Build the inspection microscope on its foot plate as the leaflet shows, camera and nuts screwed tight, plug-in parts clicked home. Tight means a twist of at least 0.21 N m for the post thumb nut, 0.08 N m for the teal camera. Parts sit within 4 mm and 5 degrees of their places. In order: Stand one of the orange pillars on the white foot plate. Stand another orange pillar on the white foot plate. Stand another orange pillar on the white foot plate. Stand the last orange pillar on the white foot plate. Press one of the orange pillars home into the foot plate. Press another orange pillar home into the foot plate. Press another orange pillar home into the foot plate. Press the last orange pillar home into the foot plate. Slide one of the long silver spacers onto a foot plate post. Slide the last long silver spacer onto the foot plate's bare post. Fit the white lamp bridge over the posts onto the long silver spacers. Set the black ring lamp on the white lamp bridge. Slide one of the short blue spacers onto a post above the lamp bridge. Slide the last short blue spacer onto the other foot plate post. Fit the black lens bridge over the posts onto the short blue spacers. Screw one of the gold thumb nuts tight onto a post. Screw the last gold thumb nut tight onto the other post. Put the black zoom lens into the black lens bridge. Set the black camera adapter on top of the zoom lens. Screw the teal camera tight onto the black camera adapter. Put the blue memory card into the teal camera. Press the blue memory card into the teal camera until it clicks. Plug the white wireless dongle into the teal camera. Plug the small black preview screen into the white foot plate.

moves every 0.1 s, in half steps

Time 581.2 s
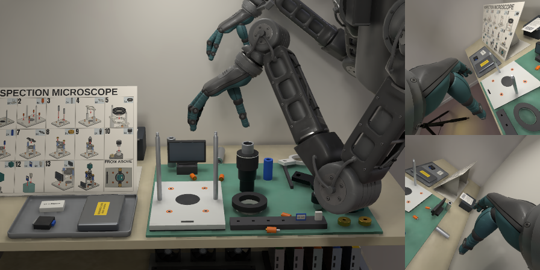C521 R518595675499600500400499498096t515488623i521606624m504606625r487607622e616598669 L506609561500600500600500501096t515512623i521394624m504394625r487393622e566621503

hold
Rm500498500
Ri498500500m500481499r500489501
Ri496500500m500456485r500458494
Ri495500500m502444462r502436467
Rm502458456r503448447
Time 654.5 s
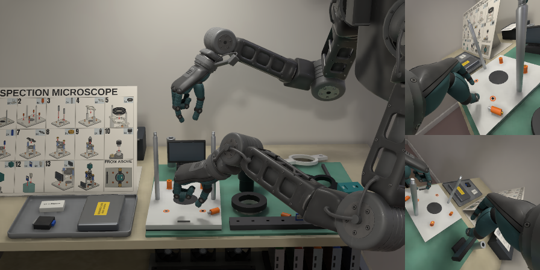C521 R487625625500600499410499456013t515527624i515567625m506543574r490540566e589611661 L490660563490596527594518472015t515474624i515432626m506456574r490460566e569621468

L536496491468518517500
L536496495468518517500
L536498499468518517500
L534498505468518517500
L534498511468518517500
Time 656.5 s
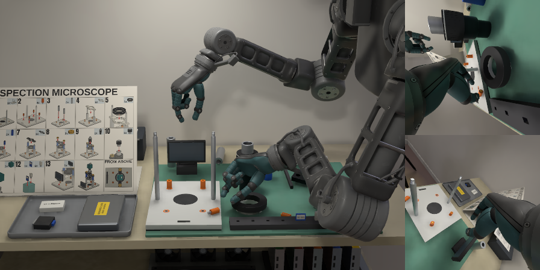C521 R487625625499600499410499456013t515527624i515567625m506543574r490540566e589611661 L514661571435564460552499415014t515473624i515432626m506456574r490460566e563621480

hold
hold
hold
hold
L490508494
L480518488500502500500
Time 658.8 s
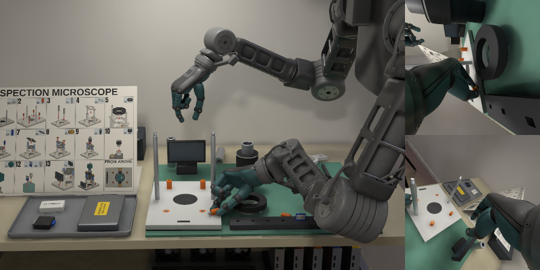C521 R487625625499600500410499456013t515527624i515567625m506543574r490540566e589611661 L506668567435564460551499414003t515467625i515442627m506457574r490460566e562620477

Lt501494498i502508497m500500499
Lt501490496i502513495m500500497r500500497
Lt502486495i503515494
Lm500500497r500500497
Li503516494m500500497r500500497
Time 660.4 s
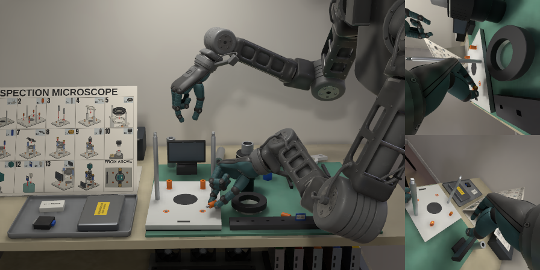C521 R487625625499600499410499456013t515527624i515567625m506543574r490540566e589611661 L504662567441573464557505418003t516467625i516443626m506455564r490458556e561619475

L474492501530484483500t501492498m500500502r500500502
L472492501530482483500
L472494501530482483500
L474494499530484483500
L474494499532484483500
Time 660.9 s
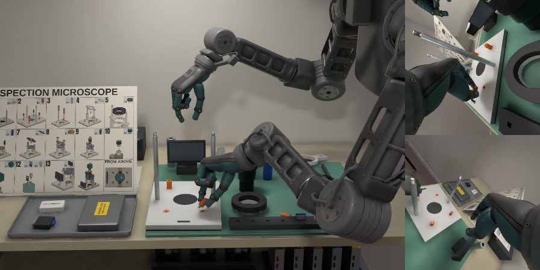C521 R487625625499600500410499456013t515527624i515567625m506543574r490540566e589611661 L498661568458588478570516430003t516467625i516443626m506455565r490458558e562620474

L474494499532484483500
L474496499530482483500e500500496
L474496499530482483500
L474494499530484483500
L474494499532484483500
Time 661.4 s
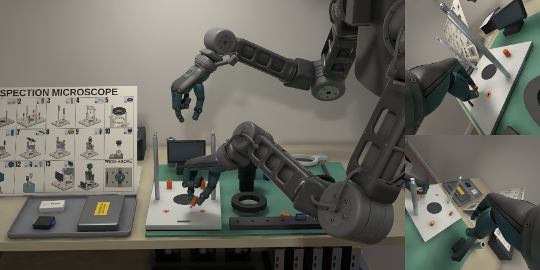C521 R487625625499600499410499456013t515527624i515567625m506543574r490540566e589611661 L492660568474597498582521447003t516467625i516443626m506455565r490458558e563620474

L474496499532484483500
L474496497530482483500
L474496497530482483500
L474496499530484483500
L476498496530484483500
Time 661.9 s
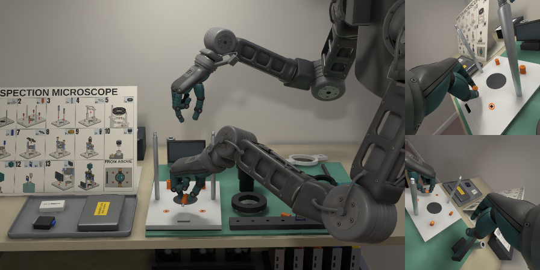C521 R487625625499600500410499456013t515527624i515567625m506543574r490540566e589611661 L486659569488597521592519466003t516467625i516443626m506455565r490458558e565621474

L476498496530484483500
L476498496532482483500
L474498499532482483500
L474498499530482483500
L476498498530484483500e498500502
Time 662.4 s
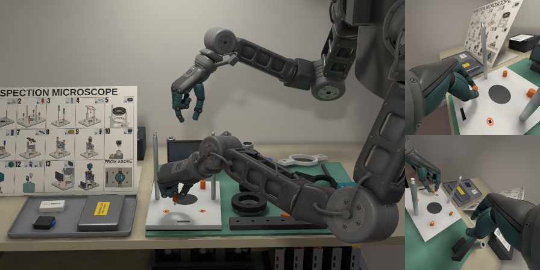C521 R487625625499600500410499456013t515527624i515567625m506543574r490540566e589611661 L480658569497589546598511485003t516467625i516443626m506455565r490458558e566622476

L478498496530484483500
L478500494528484485500
L482508498524488488500
L488520500514492492500
L494522500506496496500
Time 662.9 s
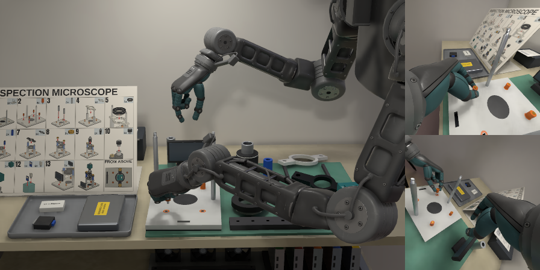C521 R487625625499600500410499456013t515527624i515567625m506543574r490540566e589611661 L475660569501577563600501498003t515467625i516443626m506455565r490458558e567622476

hold
L500504500
hold
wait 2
L500502500500500502500
L498504498500500504500
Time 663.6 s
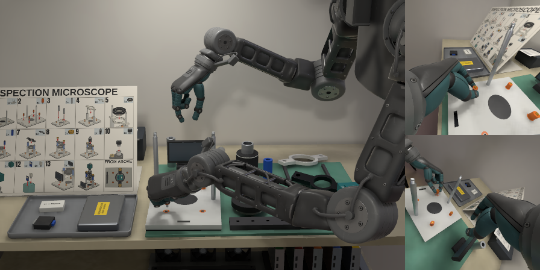C521 R487625625499600500410499456013t515527624i515567625m506543574r490540566e589611661 L475661569500577564600501499003t515467625i516443626m506455565r490458558e567622477

L496508496500500504500
L496510496
L498512498
L500512500
L502512502
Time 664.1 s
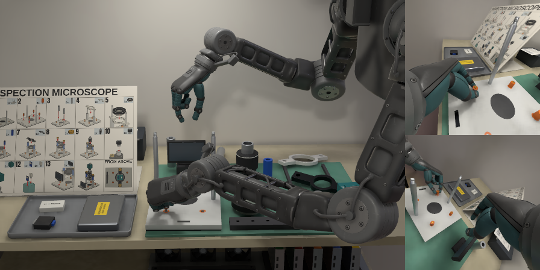C521 R487625625499600500410499456013t515527624i515567625m506543574r490540566e589611661 L474664569499577564600502499003t515467625i516443626m506455565r490458558e567622477

L500510500
L500508500
hold
hold
hold
R524508500 Lt500496499i501504499
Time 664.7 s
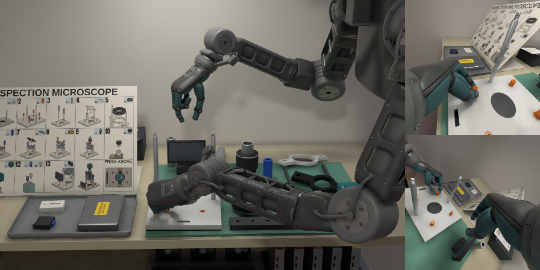C521 R487625625499600500410499456013t515527624i515567625m506543574r490540566e589611661 L474665569499577564600502499003t515467625i516443626m506455565r490458558e567623477

R552518501 Lt500499500i500501500
R576530501 Lt500502500i500498500
R582532500 Lt500504500i499496500
R570526501 Lt500510500i499488499m500500502r500501502
R552518501 L500496496t500508500i499490499r500501505
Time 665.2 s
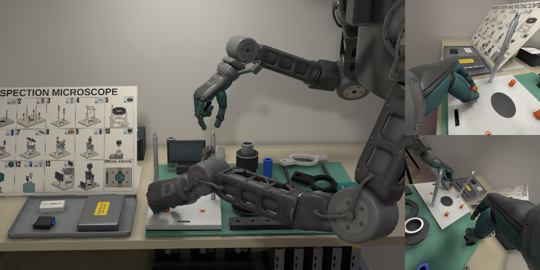C521 R504632625499600499410499456013t515527624i515567625m506543574r490540566e608610660 L474665569499577564600502499010t515472625i515438626m506455566r490458558e567623477

R526510499 L500484486t500502500i500494499m500502505r500501505
L500470476i500500499r500501505
R500500500 L499454468m500500505
L499442468i500501500r500501502
L502426478m500500502
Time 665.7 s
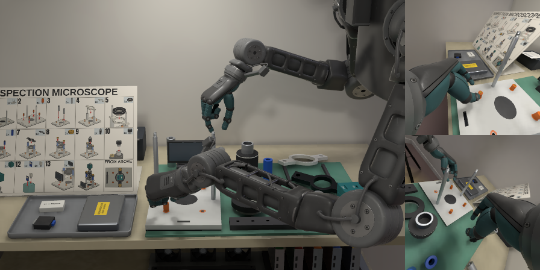C521 R507633625499600499410499456013t515527624i515567625m506543574r490540566e612609659 L474657563499577564600502499014t515474625i515433625m506456572r490460565e568622471

L502416490m500500502r500500501
L500414498e482490486
L500422500
L500438500
L500458502
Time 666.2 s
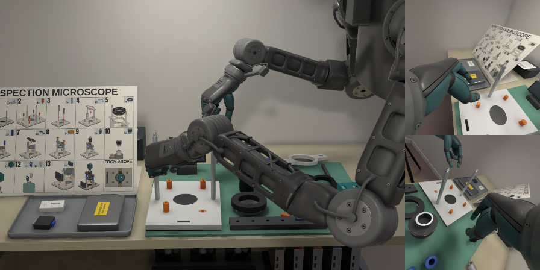C521 R507633625499600499410499456013t515527624i515567625m506543574r490540566e612609659 L474637561499577564600502499014t515474625i515433625m506457574r490460566e564620469

R500500500 L500478502
hold
hold
hold
hold
R500494500e500498496 L500494500e500494498
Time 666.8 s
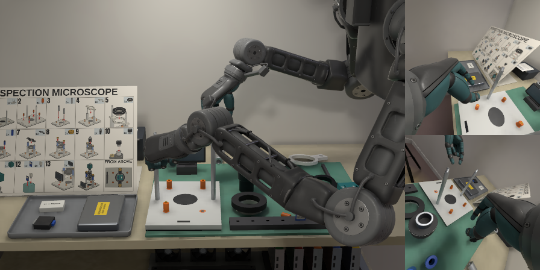C521 R507633625499600499410499456013t515527624i515567625m506543574r490540566e612609659 L474634562499577564600502499014t515474625i515433625m506457574r490460566e563619469

R500484500e500486496 L500484500e500482498
R500470500e500472496 L500470500e500470500
R498458500e500460500 L500460500e500460500
R500450500e498456502 L500450500e498456500
R500446500e496454502 L500446500e498454500
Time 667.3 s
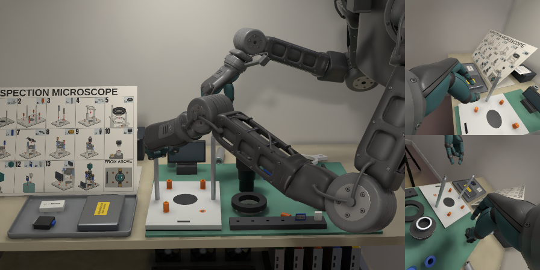C521 R507624625499600499410499456013t515527624i515567625m506543574r490540566e612602659 L474626562499577564600502499014t515474625i515433625m506457574r490460566e563612469

R500448500e498456502 L500448500e498454500
R500452500e498456500 L500452500e500456500
R500456500e500456500 L500456500e500456500
R500456500e500456500 L500456500e500456500
R500458500e500456500 L500458502e500456500
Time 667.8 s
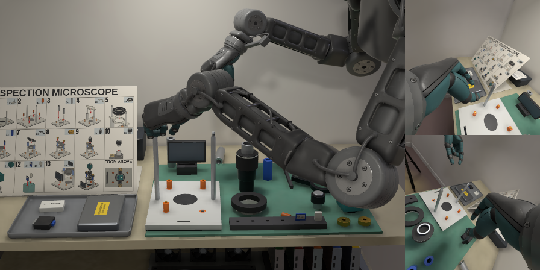C521 R507612625499600499410499456013t515527624i515567625m506543574r490540566e612590659 L474613562499577564600502499014t515474625i515433625m506457574r490460566e563600469

R500458500e500456500 L500458500e500456500
R500458500e500456500 L500456500e500456500
R500456500e500456500 L500456500e500456500
R500458500e500456500 L500458500e500456500
R500456500e500456500 L500456500e500456500
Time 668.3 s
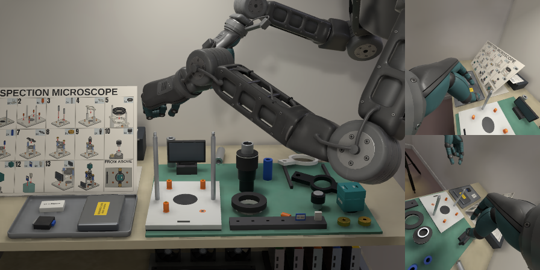C521 R507601625499600499410499456013t515527624i515567625m506543574r490540566e612579659 L474602562499577564600502499014t515474625i515433625m506457574r490460566e563589469

R500456500e500456500 L500456500e500456500
R500458500e502456500 L500458500e500456500
R500458500e500456500 L500458500e500456500
R500460500e502456498 L500460500e502458500
R500468500e504458496 L500468500e504458500
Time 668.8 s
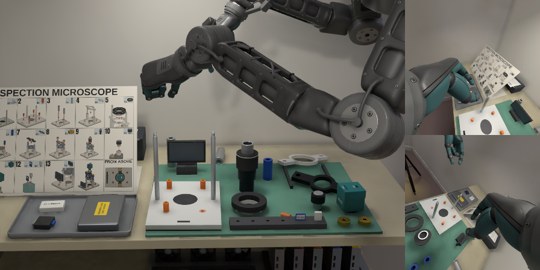C521 R507590625499600499410499456013t515527624i515567625m506543574r490540566e612568659 L474591562499577564600502499014t515474625i515433625m506457574r490460566e563578469

R500480500e504470496 L500480500e504470500
hold
hold
hold
hold
hold
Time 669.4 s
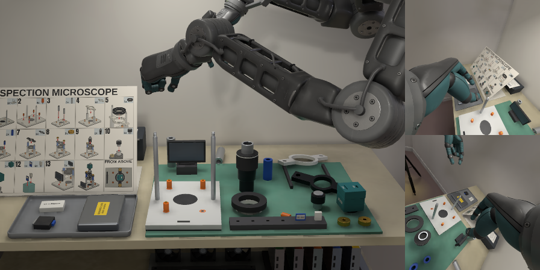C521 R507588625500600499410499456013t515527624i515567625m506543574r490540566e612564658 L474589562499577564600502499014t515474625i515433625m506457574r490460566e563574469

B501500499
B505500492
B512500480
B521500466
B530501454
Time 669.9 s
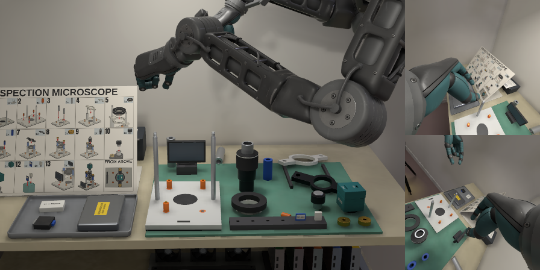C521 R507588631499600499407499462013t515527624i515567625m506543574r490540566e613564658 L470589570503577564600502492014t515474625i515433625m506457574r490460566e555574471

B537502443
B543504434
B548506427
B552509422
B553512419
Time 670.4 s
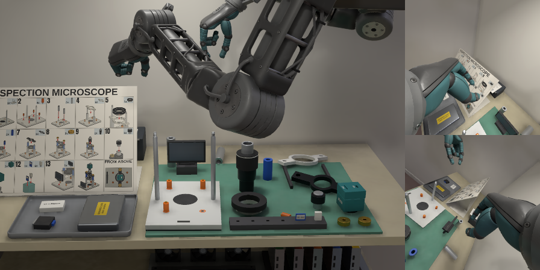C521 R506587651499600500401499487013t515527624i515567625m506543574r490540566e616564651 L455589601519577561595502468014t515474625i515433625m506457574r490460566e515574483

B552516418
B550518420
B547520424
B541521430
B535520437
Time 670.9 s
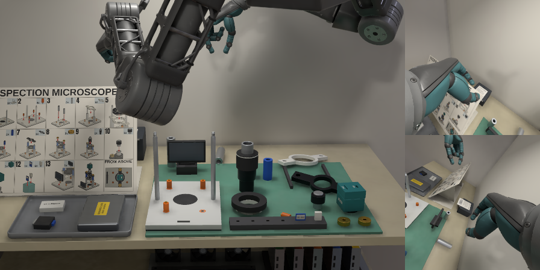C521 R510587665499600500401499514013t515527624i515567625m506543574r490540566e616564636 L447589630535577554583502444014t515474625i515433625m506457574r490460566e473574502

B528517447
B522515458
B515511471
B508506484
hold
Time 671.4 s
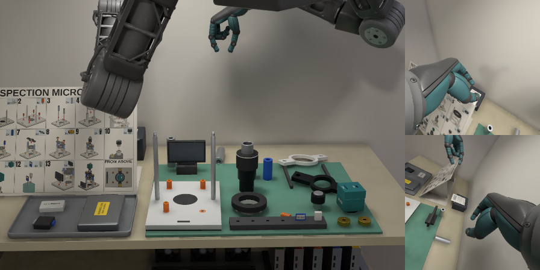C521 R513587669499600500403499525013t515527624i515567625m506543574r490540566e615564626 L447589642541577550576502435014t515474625i515433625m506457574r490460566e455574513

hold
hold
hold
hold
hold
L522500486500508500500t500495499i500503499
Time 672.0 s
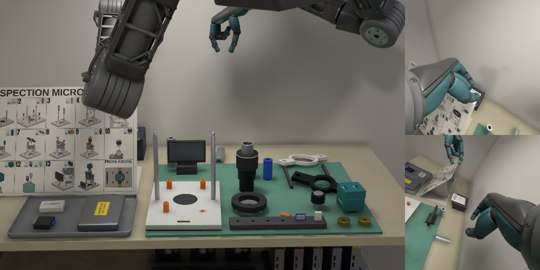C521 R513587668499600500403499525013t515527624i515567625m506543574r490540566e615564626 L447589641540577550576502435014t515474625i515433625m506457574r490460566e455574513

L545500469500514502500t500491498i501508498m500500498r500500498
L569500453498522504500t500496499i500503499m499500500r499500500
L583500446498528504500t500494498i500505499m500500499r500500499
L589500440498530504500t499504501i499497501m500500501r500500501
L593500438500530502500m500500501
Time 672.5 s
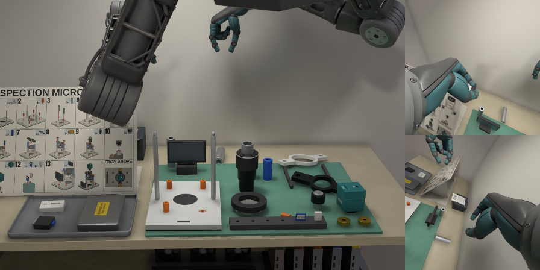C521 R513587668499600500403499525013t515527624i515567625m506543574r490540566e615564626 L464589630547578541562504421004t515466623i516438624m506457573r490460565e455574502

L593500438500530502500t500505501
L593500440498532502500e491488456
L593500440498532504500e489488462
L591500438498532504500
L593500438498530502500
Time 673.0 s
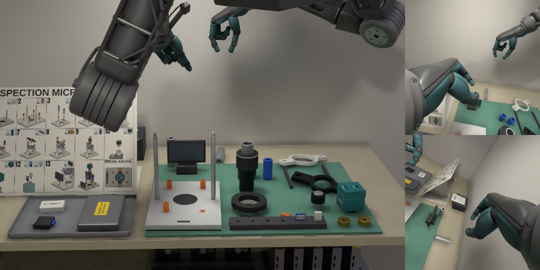C521 R513587668499600500403499525013t515527624i515567625m506543574r490540566e615564626 L486589615553580528541505409010t515471624i515435625m506457574r490460566e454572491

L593502440498530502500
L591512442500532504500
L589524442500534504500
L583542444498536504500
L579556450498536504500
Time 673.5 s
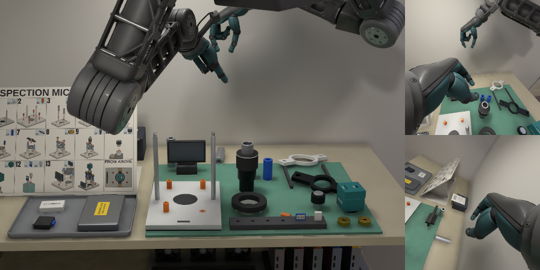C521 R513587668499600500403499525013t515527624i515567625m506543574r490540566e615564626 L512594597556582510511505401010t515471624i515435625m506457574r490460566e455571484

L567572459498534504500
L559584463498532502500
L549594469498532502500
L545598471498532504500
L544598475500530504500
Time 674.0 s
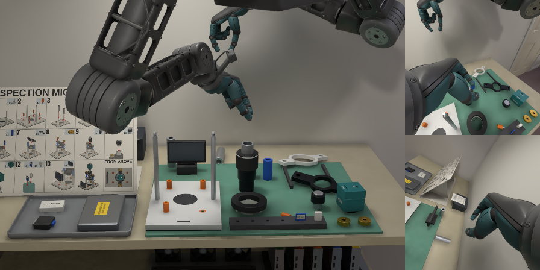C521 R513587668499600500403499525013t515527624i515567625m506543574r490540566e615564626 L526615587554584493481503402010t515471624i515435625m506457574r490460566e455571486

L543598473500530504500
L543600473498530504500
L544600475498530504500
L544598475498530502500
L543598473500528504500
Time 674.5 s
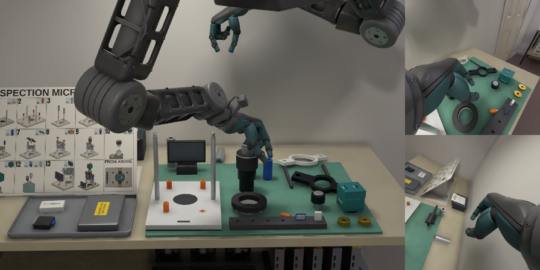C521 R513587668499600500403499525013t515527624i515567625m506543574r490540566e615564626 L537641579547586478456501410010t515471624i515435625m506457574r490460566e457574496

L542594475500526504500
L542586475500522502500
L532566481500514502500
L522546486
L512524492
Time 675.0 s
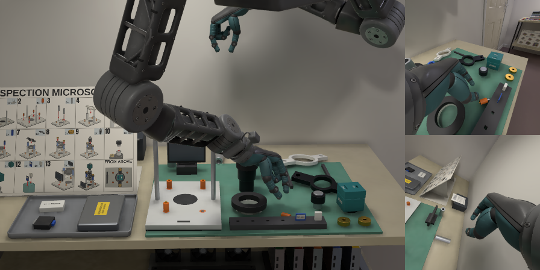C521 R513587668499600500403499525013t515527624i515567625m506543574r490540566e615564626 L546660573541587471442500418010t515471624i515435625m506457574r490460566e464578505

L504510496
hold
hold
hold
L502512492498500500500
L506522484
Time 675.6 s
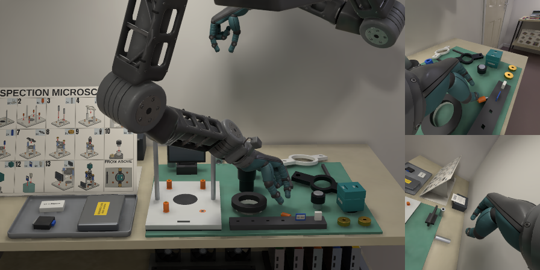C521 R513587668499600500403499525013t515527624i515567625m506543574r490540566e615564626 L546663572541586471443499418010t515471624i515435625m506457574r490460566e464578505

L508528482
L508526486500502500500
L504522492
L502516496
hold
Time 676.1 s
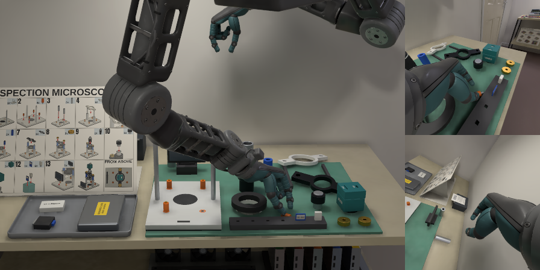C521 R513587668499600500403499525013t515527624i515567625m506543574r490540566e615564626 L548668569540586470442499419010t515471624i515435625m506457574r490460566e467579506

L500504500
L504500506
L506498510
L508498512
L508498512
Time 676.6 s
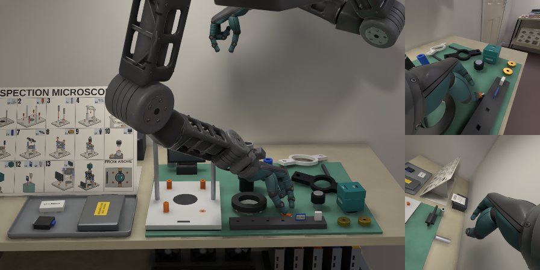C521 R513587668499600500403499525013t515527624i515567625m506543574r490540566e615564626 L549669571540586470442499419011t516472624i515435625m506457574r490460566e468579507

L508500512e502500514
L508500512t499500500
L508502512
L510504512t498498500
L510508512
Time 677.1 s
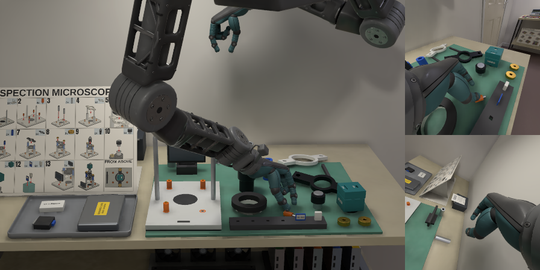C521 R513587668499600500403499525013t515527624i515567625m506543574r490540566e615564626 L551668574540586470442499419011t517472624i515435625m506457574r490460566e469579510

L508508508t497497500
L504508502t496500500
L500502500t497502500
L498494500
L496488498t499503501
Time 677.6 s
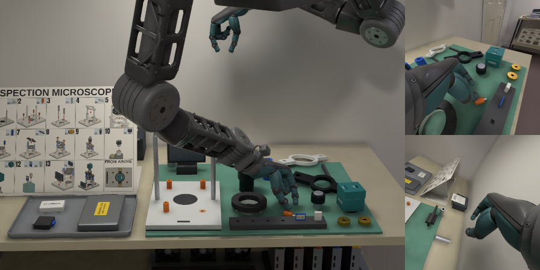C521 R513587668499600500403499525013t515527624i515567625m506543574r490540566e615564626 L552668575540587470442499419010t513471624i515435625m506457574r490460566e470580512

L484486492t501502500
L474488487t501501500
L470490485t501500500
L476492486
L488494492
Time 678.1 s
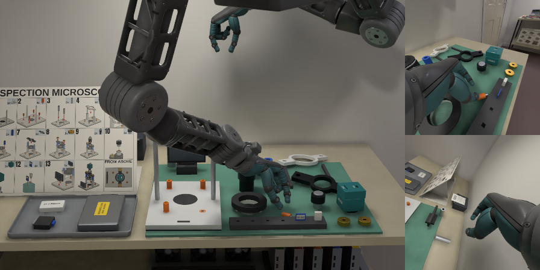C521 R513587668499600500403499525013t515527624i515567625m506543574r490540566e615564626 L546666572540587470442499419011t514472624i515435625m506457574r490460566e465578507

L496496496
hold
hold
hold
L502502498
L504504496
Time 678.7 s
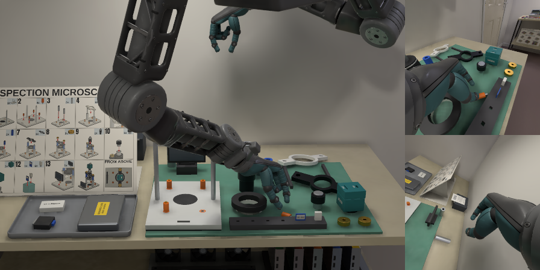C521 R513587668499600500403499525013t515527624i515567625m506543574r490540566e615564626 L546666572540586470442499419011t514472624i515435625m506457574r490460566e465578507

L508506494500502500500
L508508494
L508508494500502500500
L506506492500502500500
L506506494
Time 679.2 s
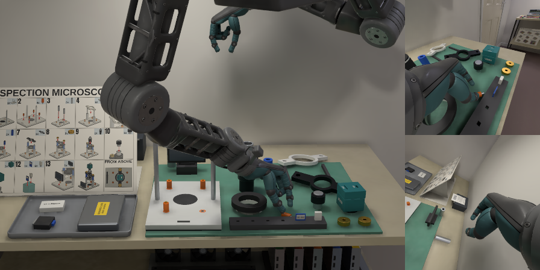C521 R513587668499600500403499525013t515527624i515567625m506543574r490540566e615564626 L548667570540586469440499420011t514472624i515435625m506457574r490460566e466578507

L504506496
L502508500
L500508500
L500506500
L500504500
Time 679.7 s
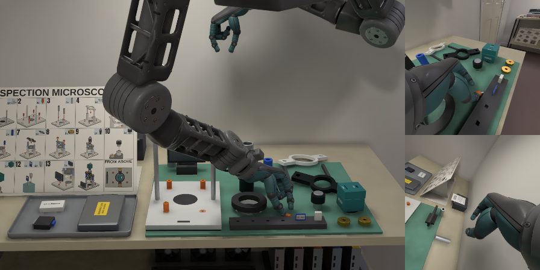C521 R513587668499600500403499525013t515527624i515567625m506543574r490540566e615564626 L548669569540587469440499420011t514472624i515435625m506457574r490460566e467579507

L500504500
L500506500
hold
L500498500
hold
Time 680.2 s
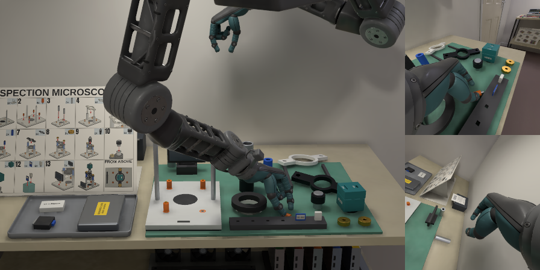C521 R513587668499600500403499525013t515527624i515567625m506543574r490540566e615564626 L548669570540586469440499420011t515472624i515435625m506457574r490460566e467579507

hold
hold
hold
hold
L502502498500502500500
L502502500
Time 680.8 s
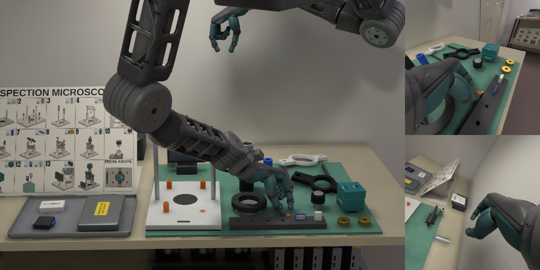C521 R513587668499600500403499525013t515527624i515567625m506543574r490540566e615564626 L548669570540586469440499420011t515472624i515435625m506457574r490460566e467579507

L504500504
L506500508
L508500512t500499500
L510500514
L510500514
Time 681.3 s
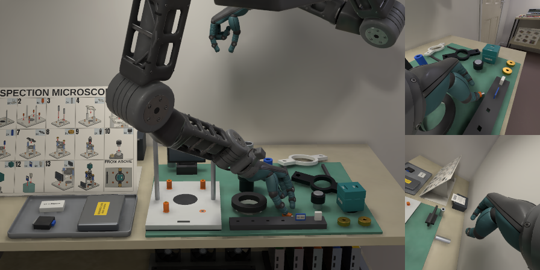C521 R513587668499600500403499525013t515527624i515567625m506543574r490540566e615564626 L549669571539586469440499420011t516472625i515435625m506457574r490460566e468579509

L510502512
L510502512
L512504514t498495499
L512506514t498492498
L512506512t497489498
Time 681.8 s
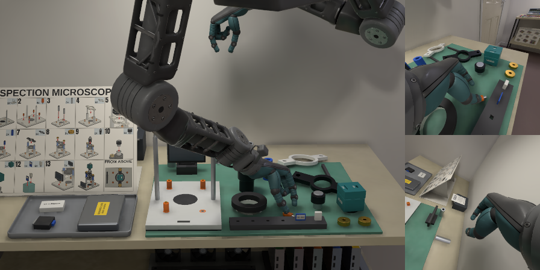C521 R513587668499600500403499525013t515527624i515567625m506543574r490540566e615564626 L551669574539586468440498420019t517480626i515435625m506457574r490460566e470579512

L510506508t496485497
Lt496483497
L504498502t496487497
L500492502t496486497
L488486496t496487497
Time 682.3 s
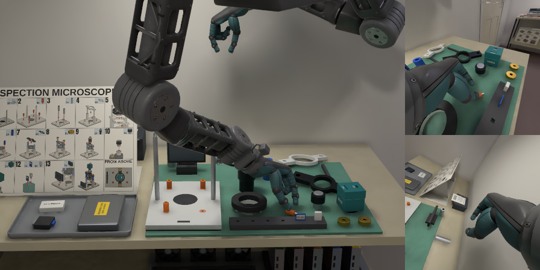C521 R513588668499600500403499525013t515527624i515567625m506543574r490540566e615564626 L552668575539586468440498420006t515467623i515435625m506457574r490460566e470580512

L474486487t498495499
L468488481t501505501
L478490486t502509502
L488492494t502508502
hold
